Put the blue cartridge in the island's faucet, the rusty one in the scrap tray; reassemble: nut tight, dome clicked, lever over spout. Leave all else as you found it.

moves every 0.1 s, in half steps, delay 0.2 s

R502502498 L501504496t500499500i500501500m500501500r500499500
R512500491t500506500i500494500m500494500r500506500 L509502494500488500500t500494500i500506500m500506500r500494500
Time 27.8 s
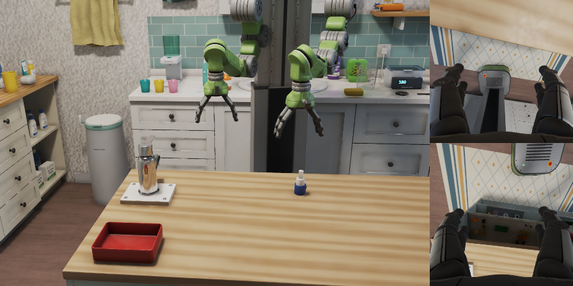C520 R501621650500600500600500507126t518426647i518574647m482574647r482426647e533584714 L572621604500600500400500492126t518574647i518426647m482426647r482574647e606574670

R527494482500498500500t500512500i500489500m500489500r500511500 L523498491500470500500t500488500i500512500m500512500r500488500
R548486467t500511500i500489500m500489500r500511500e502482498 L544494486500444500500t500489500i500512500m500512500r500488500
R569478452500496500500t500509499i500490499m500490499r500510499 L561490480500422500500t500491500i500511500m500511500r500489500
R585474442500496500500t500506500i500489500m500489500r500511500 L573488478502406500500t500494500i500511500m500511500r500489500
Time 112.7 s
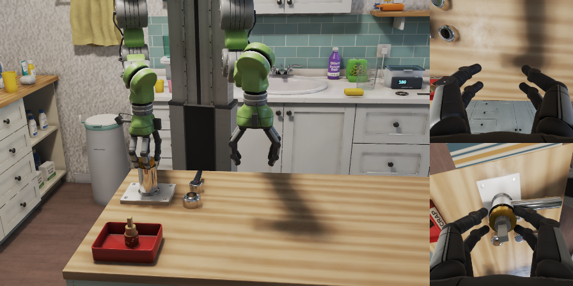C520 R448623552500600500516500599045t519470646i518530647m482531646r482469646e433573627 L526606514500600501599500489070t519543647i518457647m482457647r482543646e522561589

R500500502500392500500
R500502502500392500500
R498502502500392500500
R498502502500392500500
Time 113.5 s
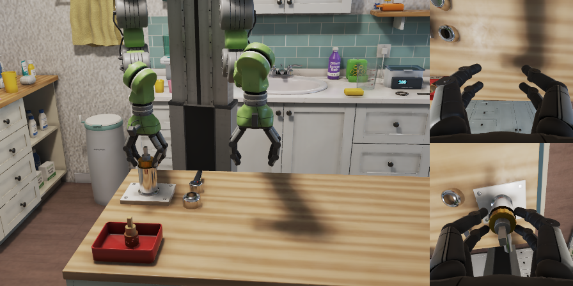C520 R448623552500600500400500505045t519470646i518530647m482531646r482469646e433566628 L526606514500600501599500489070t519543647i518457647m482457647r482543646e522561589

R498500502500400500500t500504500i500495500m500495500r500504500e500492500
R501502504500412500500
R500502502500440500500t500504500i500495500r500504500
R498500502500474500500t500504500i500495500m500496500r500504500
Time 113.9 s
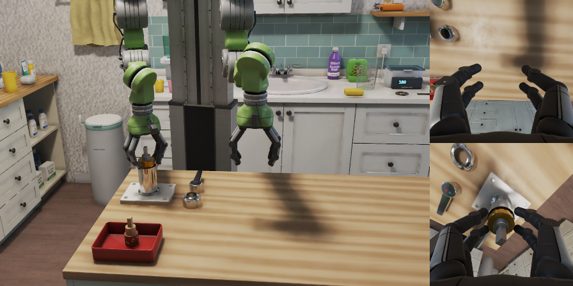C520 R448623552500600500419500441043t519470646i518530647m482530646r482469646e433564628 L526606514500600500599500489070t519543647i518457647m482457647r482543646e522561589

R498500502500494500500t500504500m500501500r500504500
Rt499500500i500498500m500498500r500502500
Rt500513496i500479492m500478493r500522493
Rt500526488i500461480m500459480r500539481
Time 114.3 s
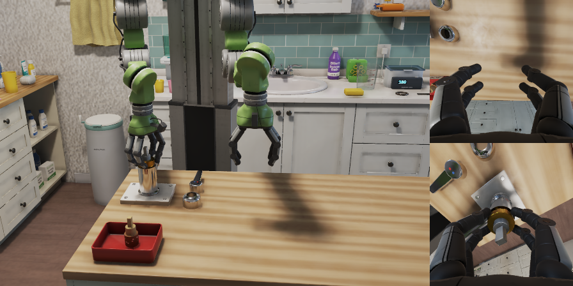C520 R448623552500600500438500422032t518476646i518524647m482527647r482473647e433564628 L526606514500600500599500489070t519543647i518457647m482457647r482543646e522561589

Rt500534482i500454470m500452470r500549470
R500500502500520500500t500530484i500458474m500456473r500546473
R500498502498550500500t499526487i500463478m500459477r500542477
R499498504498578500500t498522489i500464480m500459478
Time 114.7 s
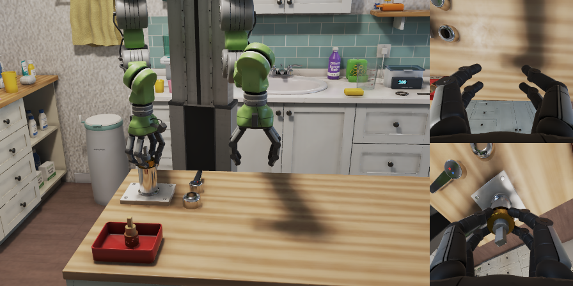C520 R448623552500600500434500425019t520482644i518518645m482523645r482475646e433564628 L526606514500600501599500489070t519543647i518457647m482457647r482543646e522561589

R499498504500596498500t497517493i500468484m500463482r500538482
R501498504500606498500t497517492i500468483
R501498504500610498500
R503500503498610500500t498515493i501472486m501466484r501535484
